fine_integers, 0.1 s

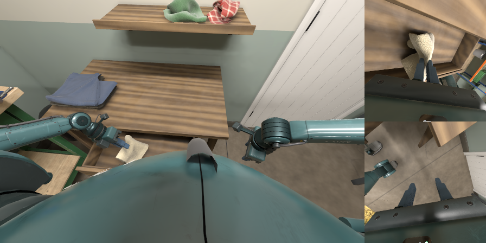R 346 -230 820, 17 -6 -98, 93 -31 18, 50. L 342 293 764, 0 -50 -86, 1 -86 50, 8. Base. Head 6 54. Camera 102 7 1330, 58 6 -81, 10 -100 0
34556,-22981,81972,24268,17545,1537,5045,34198,29281,76401,26127,89,-34,820,0,0,0,997,9479

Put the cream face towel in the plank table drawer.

34553,-22975,81971,24267,17544,1535,5045,34198,31301,75795,26035,93,-29,593,-1,2,0,991,9476
